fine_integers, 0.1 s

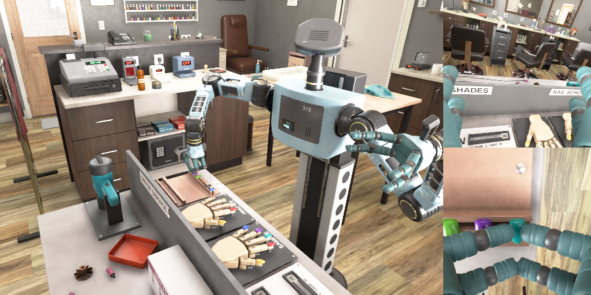R 367 -327 9, 0 0 -100, -12 -99 0, 4, tips 19 -10 109, 19 11 109, -19 6 108, -19 -6 108. L 423 430 394, 92 -40 -7, -37 -90 24, 112, tips 19 66 131, 19 -66 131, -19 -66 131, -19 66 131. Base. Camera 1051 706 704, -57 -71 -42, -78 62 1
36693,-32676,901,31346,-1834,29,413,1859,-979,10877,1857,1054,10886,-1857,624,10794,-1857,-641,10777,42284,42973,39367,20201,-1730,17900,11170,1857,6612,13103,1857,-6614,13101,-1857,-6614,13101,-1857,6616,13100,0,0,0

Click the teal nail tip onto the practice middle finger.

36691,-32685,1757,31356,-1834,21,0,1859,-577,10671,1857,354,10486,-1857,224,10494,-1857,-242,10477,42291,42968,39365,20196,-1734,17912,11170,1857,6612,13103,1857,-6616,13100,-1857,-6616,13100,-1857,6616,13100,3,-17,-1
